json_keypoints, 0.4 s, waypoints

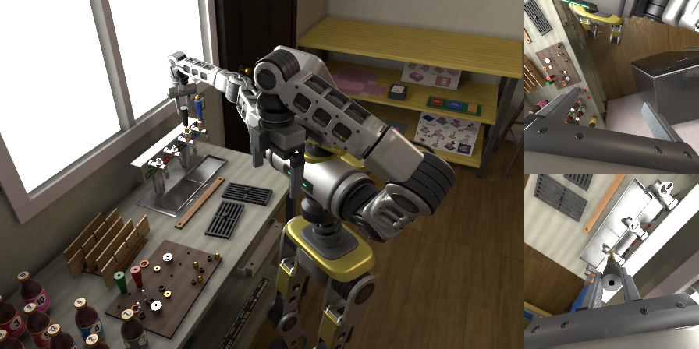R 71 -775 328, 0 0 -100, 99 -15 0, 28. L 280 136 643, 0 0 -100, 0 100 0, 110. Base. Camera 665 661 1124, -45 -67 -59, -82 57 -1
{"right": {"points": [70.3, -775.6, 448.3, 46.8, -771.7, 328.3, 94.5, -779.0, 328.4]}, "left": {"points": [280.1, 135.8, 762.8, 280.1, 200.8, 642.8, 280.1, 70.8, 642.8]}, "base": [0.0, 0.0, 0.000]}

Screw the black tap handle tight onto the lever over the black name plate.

{"right": {"points": [70.2, -775.7, 439.7, 60.6, -776.8, 319.7, 80.5, -773.8, 319.7]}, "left": {"points": [280.1, 135.9, 762.8, 280.1, 200.9, 642.8, 280.1, 70.9, 642.8]}}
